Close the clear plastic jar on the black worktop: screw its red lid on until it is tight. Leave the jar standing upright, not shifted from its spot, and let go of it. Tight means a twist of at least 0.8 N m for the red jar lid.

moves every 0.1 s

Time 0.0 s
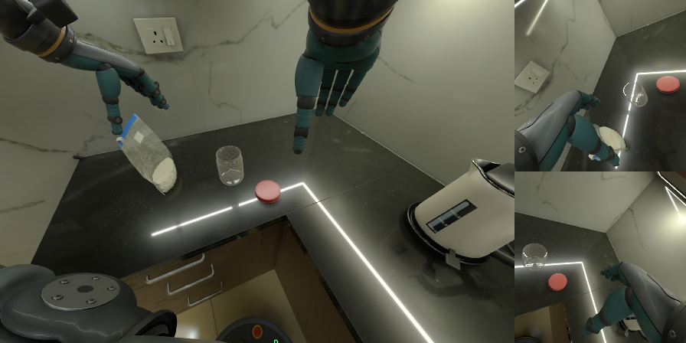C545 R520533310500600500538500593096t515488623i521606624m504606625r487607622l472604602e569503257 L441542334500600500462500407096t515512623i521394624m504394625r487393622l472396602e399526264

R501500498 L501499498
R502501499501500502500 L503503498500501499500
R504504500502500504500e509502497 L507510498499502498500
R509509502503499509500e521508495 L514522498498503496500
R515514504505498515500 L522535497497505493500
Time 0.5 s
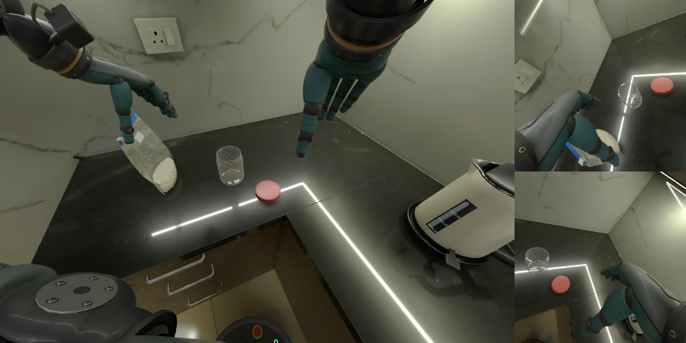C545 R523536311490599504537500593096t515488623i521606624m504606625r487607622l472604602e574505255 L445549334505600497459500409096t515512623i521394624m504394625r487393622l472396602e398530266

R520518507506498520500 L532541495496508491500
R522522509507498523500 L540540492494511491500
R521522508507498522500 L543533490494511493500
R519521506507498520500 L544523490496507496500
R518520507507498520500 L545517492498504499500e521551549
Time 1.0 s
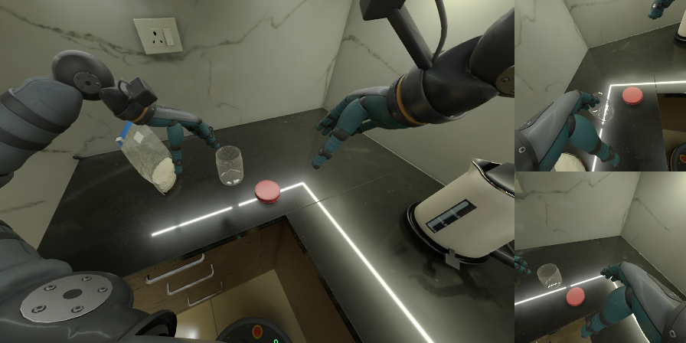C545 R532547317452586514532502595096t515488623i521606624m504606625r487607622l472604602e597524249 L467567330516598487445498417096t515512623i521394624m504394625r487393622l472396602e398546276

R519522508507497522500 L550518496500500501500e534550553
R521524509507497523500 L555520499503496503500e544538551
R522525508508498524500 L556523502504493505500
R521525508508498524500 L555525506505492506500
R520525509508497524500 L552529510506492506500
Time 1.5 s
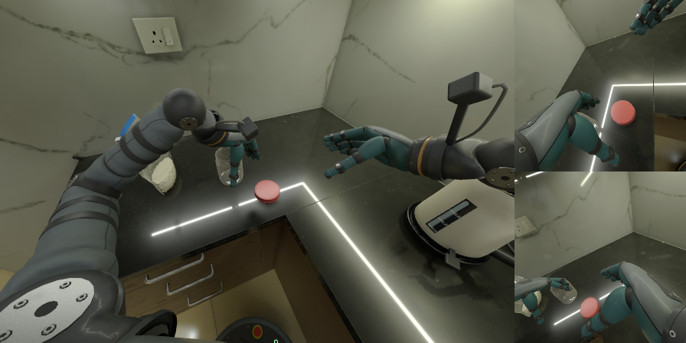C545 R541559322419555520526502597096t515488623i521606624m504606625r487607622l472604602e609547235 L496579332508599493453498412096t515512623i521394624m504394625r487393622l472396602e421565302

R520525509508498524500 L546533514506492506500
R518523509507499522500 L536537516504492506500
R515520508506499518500 L525538515503494505500
R509514505505499513500 L512532509502497503500
R505508502503499508500 L501522503
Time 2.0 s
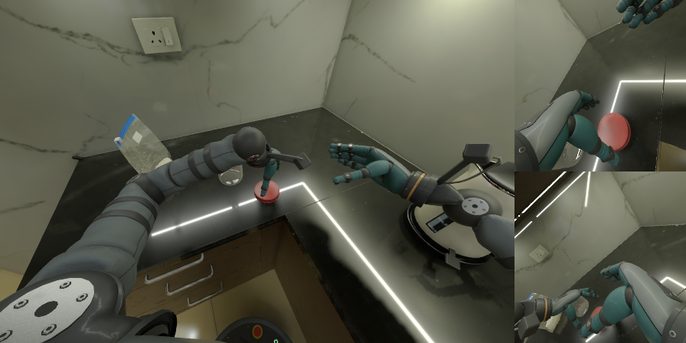C545 R549568327405522522523500597096t515488623i521606624m504606625r487607622l472604602e608567228 L511597339500600500462500407096t515512623i521394624m504394625r487393622l472396602e439574308

R501503500 L497511500
hold
hold
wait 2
L499500499
R498499498 L498500499
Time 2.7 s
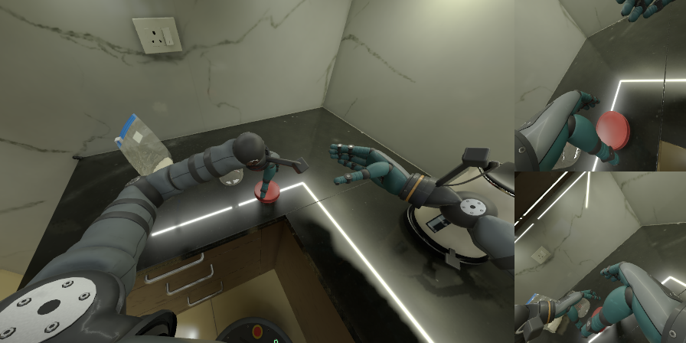C545 R549569327405521522522500597096t515488623i521606624m504606625r487607622l472604602e608569229 L510599339500600500462500407096t515512623i521394624m504394625r487393622l472396602e438575308

hold
hold
L500500499
L500505499
L499511499
L498519499
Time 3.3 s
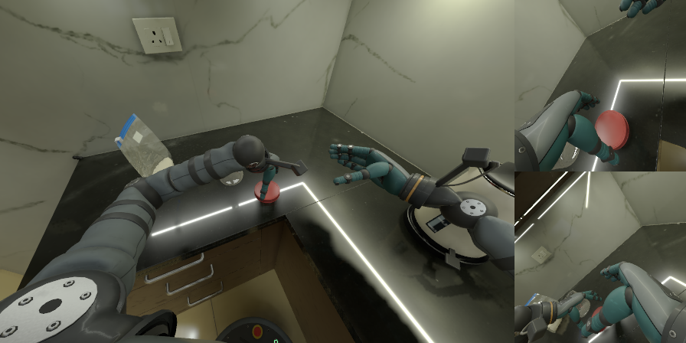C545 R549569327405521522522500597096t515488623i521606624m504606625r487607622l472604602e608569229 L510601339500600500462500407096t515512623i521394624m504394625r487393622l472396602e438576307

L498524499
L498522499
L499515499501500500500t500498501i500502501m500503500r500503500l500502501
L499507499t500492501i500508501m500508500r500508500l500506503
Lt500489501i500511501m500512500r500512500l500508504
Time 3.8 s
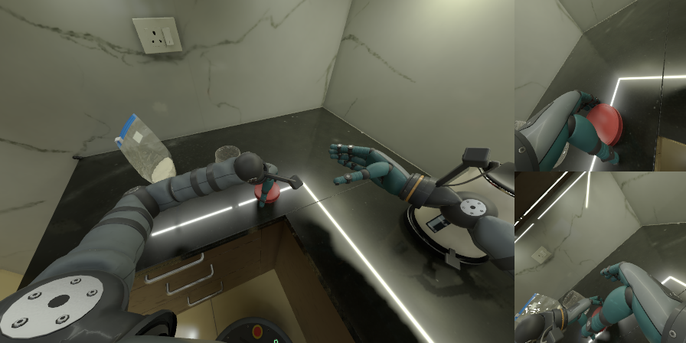C545 R549569327405521522522500597096t515488623i521606624m504606625r487607622l472604602e608569229 L510611339500600500462500407096t515509624i521398625m504397625r488397622l472398604e436580304

Lt500488500i500513500m500512500r500512500
Lt500489500i500511500m500512500r500512500l501505502
Lt500492501i500502500m500501500r500503500l501504502
Lt500479501i500507501m500503500
Lt501466500i499514502m500506500
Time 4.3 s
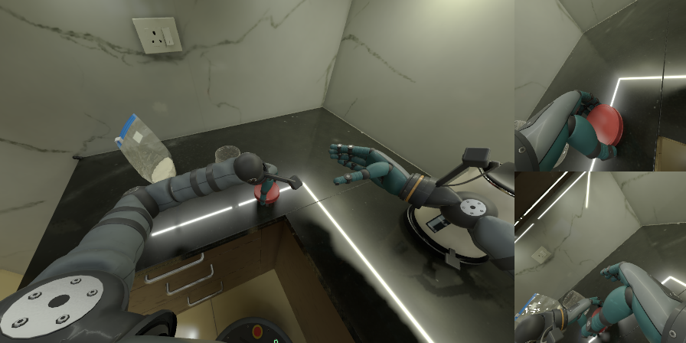C545 R549569327405521522522500597096t515488623i521606624m504606625r487607622l472604602e608569229 L510611339500600500462500407080t515500624i521406625m504405625r488409622l473406608e436580304

L500498499500499500500t501467499i499516502m500509500
L499491500500496500500t501468497i499521500m501513499r500505500l500502501
L497481501500493500500
L496466501500487500500e513486511
R498500500 L494451502500480500500r500504500e520477516
